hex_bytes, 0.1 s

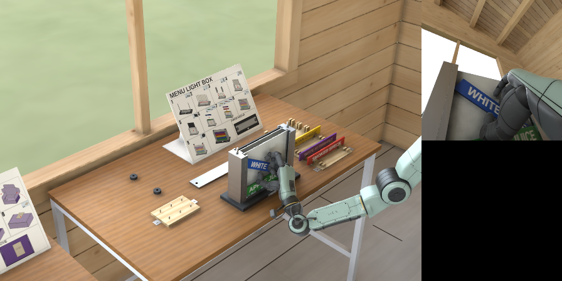R 180 1224 1839, -68 -2 73, 38 -86 34, 28, tips 22 24 129, 22 89 131, 7 52 90, -13 48 79. Base. Camera 1344, 0 52 85, 100 1 0

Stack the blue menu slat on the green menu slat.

800800800800800800C21800800800800800800800800800800800800800800800
